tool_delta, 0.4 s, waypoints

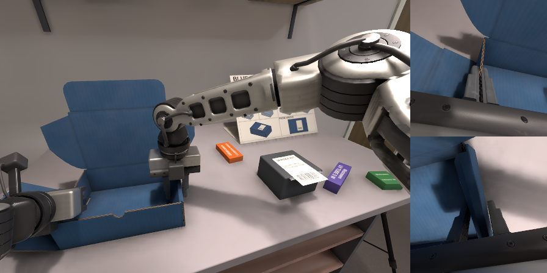R -73 318 322, -4 100 -1, 97 4 22, 31. L -303 294 295, -18 52 83, 98 0 21, 2. Base. Camera 347, 0 44 90, 100 0 0

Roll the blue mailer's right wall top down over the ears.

R501505505496500500499 L491499506500497500498 B500500500
